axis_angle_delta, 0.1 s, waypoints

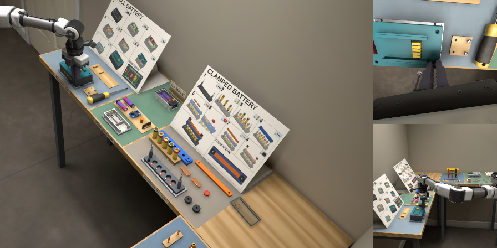R 782 -47 63, 0 0 -100, 28 -96 0, 8. Base. Camera 144 -1223 1111, 56 46 -69, 74 -65 17

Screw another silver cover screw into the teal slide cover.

position: 0.0 -0.1 -0.1; rotation: 0.00 0.00 -1.00 28.1; gripper: 0.0
base: -0.1 0.0 0.1
